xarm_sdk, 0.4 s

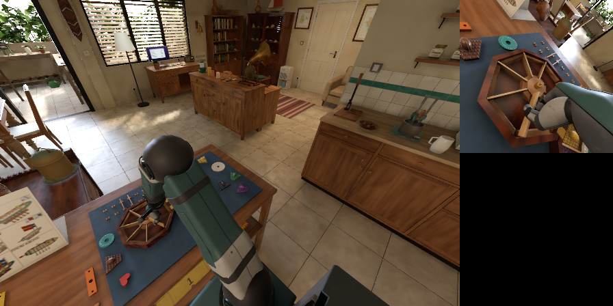R 540 47 909, -29 -7 -96, 95 14 -29, 0, tips 38 52 115, 20 46 120, 5 40 64. Base. Camera 2 113 1650, 57 -55 -61, -70 -72 0
arm.set_servo_cartesian([540.1, 47.3, 909.2, -162.9, 1.6, 98.7])
arm.set_gripper_position(0)
arm.move_thumb(37.6, 52.5, 115.5)
arm.move_index(20.0, 45.8, 120.3)
arm.move_middle(5.5, 39.9, 63.6)
base.move(0.0, 0.0, 0.0)

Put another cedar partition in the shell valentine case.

arm.set_servo_cartesian([538.5, 46.7, 900.6, -162.9, 1.7, 98.2])
arm.move_thumb(34.4, 51.9, 116.7)
arm.move_index(20.1, 45.0, 119.4)
arm.move_middle(5.5, 40.0, 63.6)
